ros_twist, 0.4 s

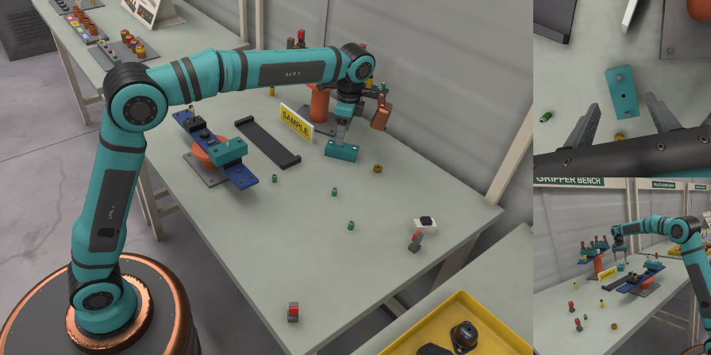R 842 -33 81, -1 0 -100, 73 68 0, 66. Base. Camera 221 -806 787, 32 67 -67, 90 -44 0

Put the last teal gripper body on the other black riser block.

twist: {linear: {x: 0.000, y: 0.000, z: -0.003}, angular: {x: 0.00, y: 0.00, z: 0.00}}
gripper: {position: 0.066}
cmd_vel: {linear: {x: 0.000, y: 0.000}, angular: {z: 0.000}}
